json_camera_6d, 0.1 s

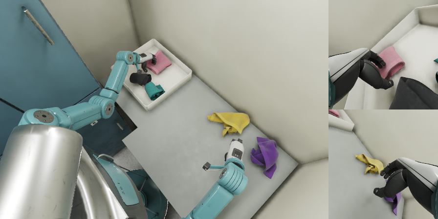R 280 179 788, 15 28 95, 48 -86 18, 44, tips 15 17 124, 21 76 125, 4 77 126. L -86 -261 1129, 15 34 93, -67 73 -16, 52, tips 15 -13 124, 21 -80 125, 4 -81 125. Base. Camera 1744, -7 -43 -90
{"right": {"position": [0.280, 0.179, 0.788], "rotation": [-0.864, -0.426, 0.268, 0.479, -0.860, 0.178], "gripper": 0.044, "thumb": [0.015, 0.017, 0.124], "index": [0.021, 0.076, 0.125], "middle": [0.004, 0.077, 0.126]}, "left": {"position": [-0.086, -0.261, 1.129], "rotation": [0.730, 0.594, -0.337, -0.667, 0.728, -0.161], "gripper": 0.052, "thumb": [0.015, -0.013, 0.124], "index": [0.021, -0.080, 0.125], "middle": [0.004, -0.081, 0.125]}, "base": [0.000, 0.000, 0.000]}

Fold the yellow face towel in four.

{"right": {"position": [0.280, 0.179, 0.788], "rotation": [-0.864, -0.426, 0.268, 0.479, -0.860, 0.178], "gripper": 0.044, "thumb": [0.015, 0.017, 0.124], "index": [0.021, 0.076, 0.126], "middle": [0.005, 0.076, 0.125]}, "left": {"position": [-0.092, -0.262, 1.115], "rotation": [0.725, 0.599, -0.341, -0.674, 0.718, -0.172], "gripper": 0.053, "thumb": [0.015, -0.013, 0.124], "index": [0.021, -0.081, 0.125], "middle": [0.004, -0.081, 0.126]}, "base": [0.000, 0.000, 0.000]}
